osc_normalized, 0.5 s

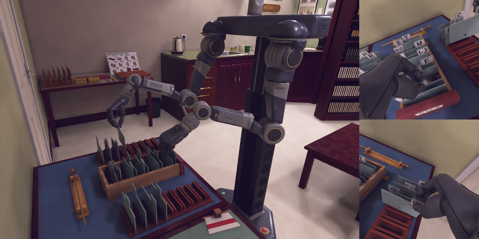R 593 -248 143, 5 34 -94, 100 0 6, 0, tips 15 40 124, 23 54 125, 5 52 126, -10 42 57, -22 41 51. L 465 -4 97, 6 -34 -94, -100 -3 -5, 0, tips 14 -40 124, 24 -52 126, 6 -53 125, -10 -43 56, -22 -41 51. Base. Camera 844 758 600, -47 -79 -39, -86 50 1

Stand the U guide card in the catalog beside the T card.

[0.003, 0.031, 0.154, -0.007, 0.001, 0.000, 1.00, 0.000, 0.000, 0.000, 0.000, 0.000, 0.000, 0.000, 0.000, 0.000, -0.001, 0.007, -0.007, 0.000, 0.000, 0.000, 0.000, 0.000, 0.000, 0.000, 0.000, 0.000, 0.97, -0.010, 0.108, 0.039, 0.010, -0.059, 0.016, 0.005, -0.063, 0.026, 0.000, 0.000, 0.000, 0.000, 0.000, 0.000, 0.000, 0.000, 0.000]
